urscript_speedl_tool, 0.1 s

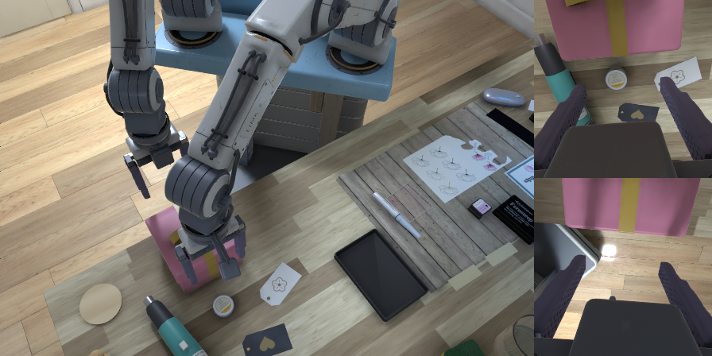R -192 708 472, 0 100 0, -85 0 -53, 80. L -87 709 303, 0 100 0, 85 0 53, 80. Camera 844, 0 83 56, 100 0 0

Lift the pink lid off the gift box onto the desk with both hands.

speedl(in_tool([0.030, 0.004, 0.096, 0.00, 0.00, 0.00]), a=5) # right
rq_move(0) # right
speedl(in_tool([0.025, 0.000, 0.107, 0.00, 0.00, 0.00]), a=5) # left
rq_move(0) # left
